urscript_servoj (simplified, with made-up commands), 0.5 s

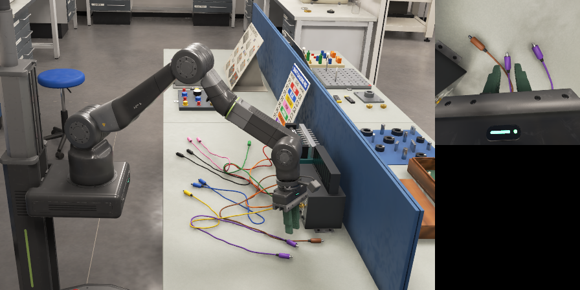R joints 20 61 55 -5 54 23, 688 -311 921, 14 -12 -98, -65 -76 0, 24. Torso joints 507. Base. Camera 421 -1662 1786, 3 91 -41, 100 -2 3
servoj([0.3455, 1.0619, 0.9624, -0.0806, 0.9409, 0.3984])
rq_move(198)
set_torso([0.507])
set_base([0.000, 0.000, 0.0000])

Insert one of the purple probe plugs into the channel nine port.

servoj([0.3453, 1.1185, 0.9681, -0.0854, 0.8808, 0.4140])
rq_move(206)
set_base([0.000, 0.000, 0.0001])
